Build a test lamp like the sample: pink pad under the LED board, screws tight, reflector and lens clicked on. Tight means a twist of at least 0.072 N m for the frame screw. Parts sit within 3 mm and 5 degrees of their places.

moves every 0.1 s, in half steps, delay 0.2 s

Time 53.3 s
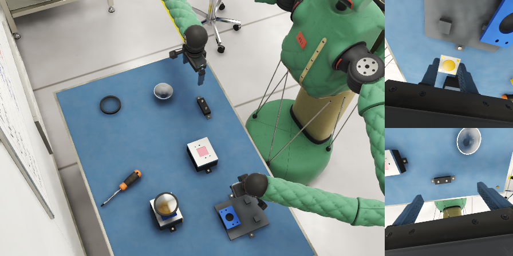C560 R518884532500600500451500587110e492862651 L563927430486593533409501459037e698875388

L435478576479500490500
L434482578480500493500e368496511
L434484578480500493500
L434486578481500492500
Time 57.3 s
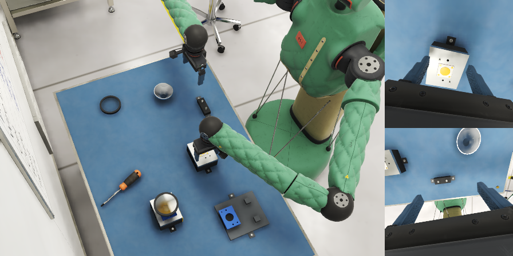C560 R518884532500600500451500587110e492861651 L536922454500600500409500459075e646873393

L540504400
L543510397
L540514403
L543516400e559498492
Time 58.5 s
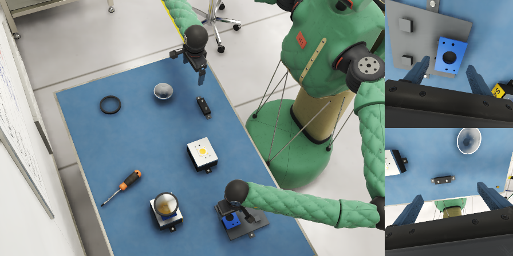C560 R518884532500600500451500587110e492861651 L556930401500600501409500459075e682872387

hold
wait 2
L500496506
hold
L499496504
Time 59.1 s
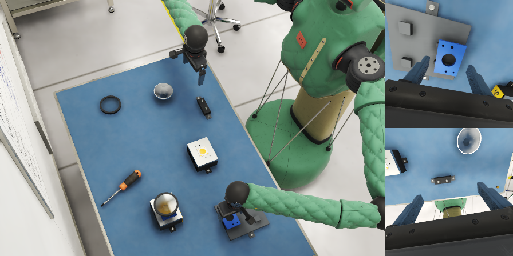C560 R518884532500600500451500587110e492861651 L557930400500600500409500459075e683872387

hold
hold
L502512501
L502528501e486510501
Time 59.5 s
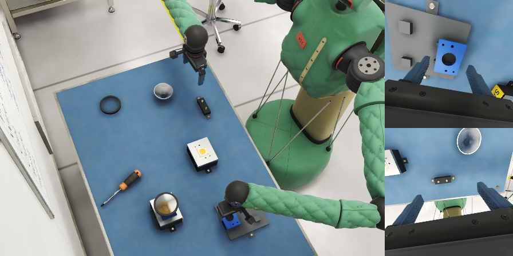C560 R518884532500600500451500587110e492861651 L556930401500600500409500459075e683873387

L503534503e486510501
L500526503
L500514503
hold
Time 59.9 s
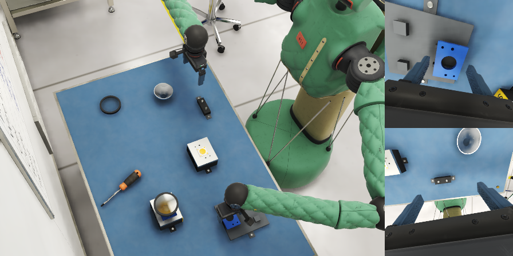C560 R518884532500600500451500587110e492861651 L557935401500600500409500459075e683873387

hold
L502496504500500500475
hold
hold
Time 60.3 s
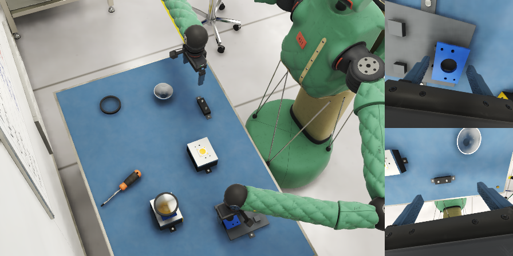C560 R518884532500600500451500587110e492861651 L556937401500600500409500459075e682874387

hold
hold
hold
L499470504
L496446515
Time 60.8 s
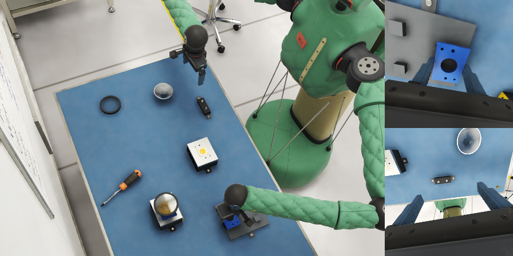C560 R518884532500600500451500587110e492861651 L557937401500600500409500459057e683874387

L483440548
L469454583
L458464606e422498505
L458472609e421498507
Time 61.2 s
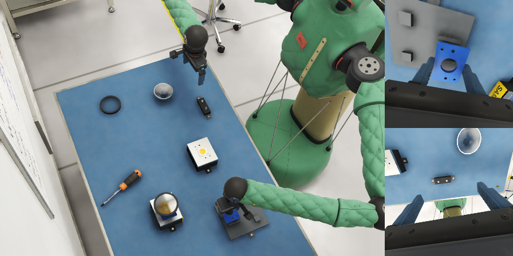C560 R519884532500600500451500587110e492861651 L554929407500600500409500459057e681872387

L457474613500500500500e416504510
L458476611e413508513
L457476613e408506516
L457478613e405504519
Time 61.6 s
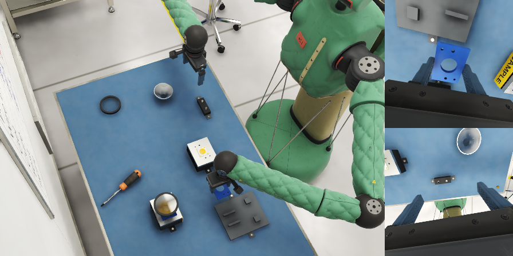C560 R518884532500600500451500587110e492861651 L546924429500600500409500459057e667872388

L458482611e404506523
L458484611e403510528
L459492610e402512532
L464504598e413514531
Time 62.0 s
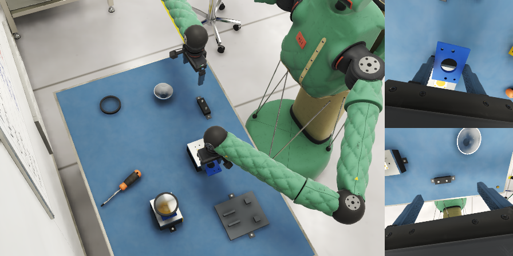C560 R518884532500600500451500587110e492861650 L536920454500600500409500459057e646872393

L477524562e445516522
L491536529e473526514
L500528506e493522505
hold
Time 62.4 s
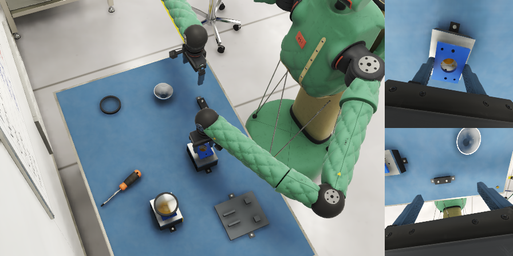C560 R518884532500600500451500587110e492861650 L530923468500600500409500459057e635873397

hold
hold
hold
hold
L503498500
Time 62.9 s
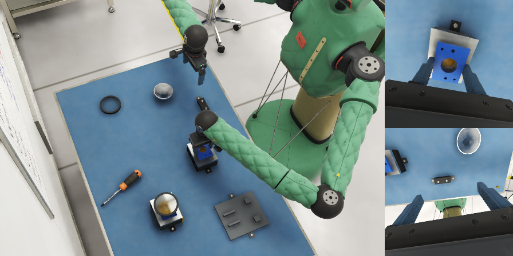C560 R518884532500600500451500587110e492861651 L530926468500600500409500459057e635875397

L503498497
hold
hold
hold
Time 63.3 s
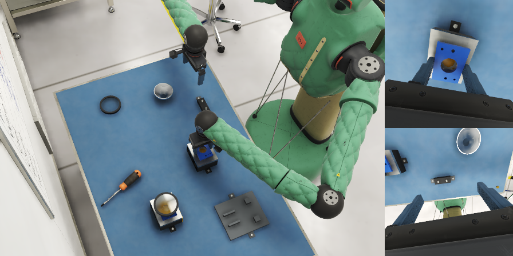C560 R518884532500600500451500587110e492861651 L530926468500600500409500459057e635875397

L503502503
L503508503
L503510503
L502508501
L502504501
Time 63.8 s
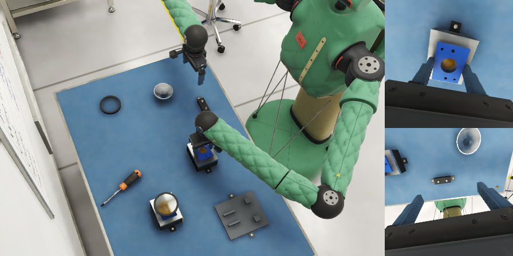C560 R518884532500600500451500587110e492861651 L531927468500600500409500459057e635876397

hold
hold
L503498500500500500515
L503498500500500500510
hold
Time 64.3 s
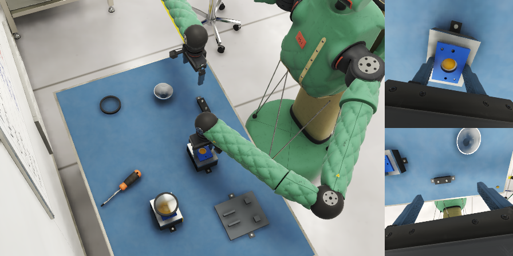C560 R518884532500600500451500587110e492861651 L530928468500600500409500459057e635877397

hold
R506508500500494500460e500502494 L503484500
R514528496500484500460e498492499 L505458497
R522552493500472500460e500500494 L516442475
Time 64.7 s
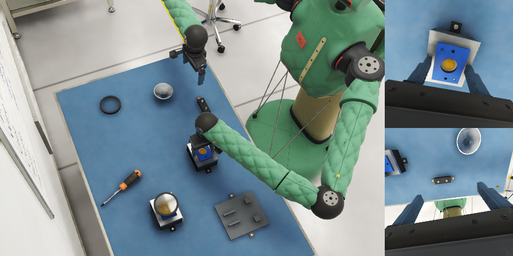C560 R518884532500600500451500587110e492861651 L531929468500600500409500459067e635877397

R529572488500462500460e498522490 L536444442
R534586484500454500460e497550482 L553456413
R537594481500450500468e498560477 L559460400
R535596483500450500500e499560476 L559464400
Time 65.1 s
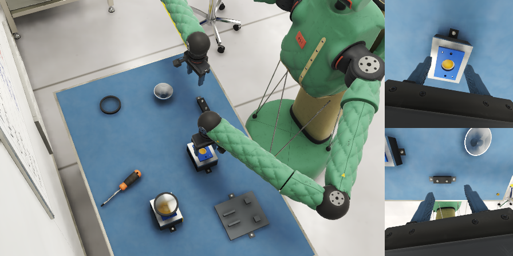C560 R522894531500600500436500577053e492861650 L534920462500600500409500459067e641872394

R534592484500452500500e500552479 L557464404
R534592487498452499500 L557466404
R532586487497452500500 L557464402
R527574489499460502500 L557466404
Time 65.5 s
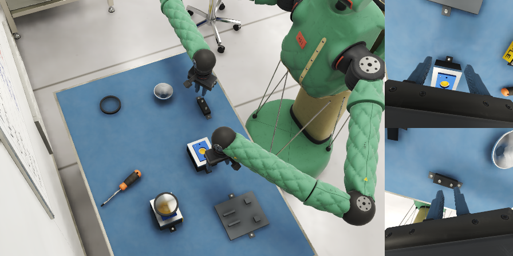C560 R530916526500600501412500547021e492874645 L547912439500600500409500459067e665868388

R522556492500470500500 L555466407e565484495
R514532496500482500500 L549468421e555486497
R504514501 L539474439e541488498
L524484463
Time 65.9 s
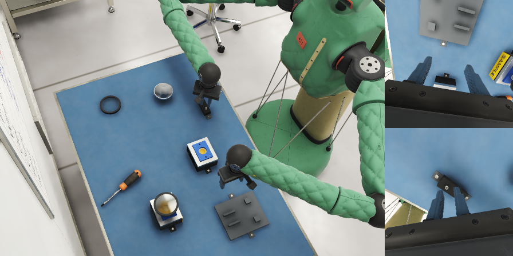C560 R534929524500600500403500524021e492880642 L557906421500600501409500459067e678865387

L509492486
hold
hold
hold
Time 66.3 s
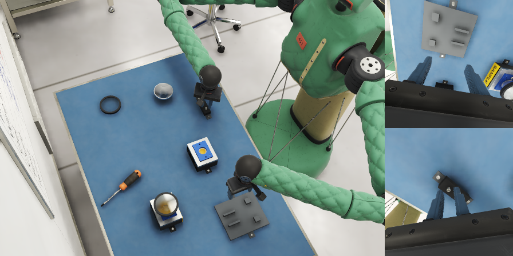C560 R535931524500600500402500521021e492881642 L562903412500600501409500459067e685863386

hold
hold
R502494504 L499496504
hold
hold
